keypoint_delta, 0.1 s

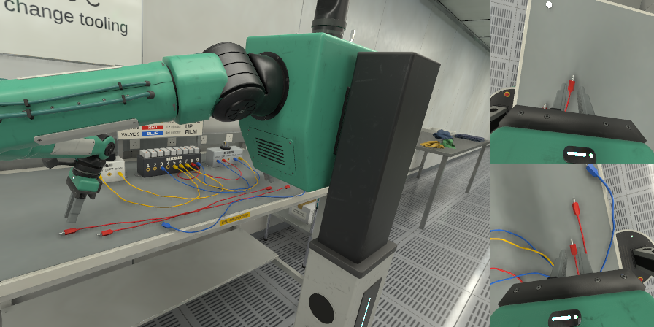R 151 404 1131, 28 94 21, 59 0 -80, 22. L -430 404 665, -25 94 -22, -67 0 74, 22. Base. Camera 457, 3 29 96, 99 -11 0

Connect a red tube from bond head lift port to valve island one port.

R499501501503500498502500497 L499502500501499497502499499 B500500500
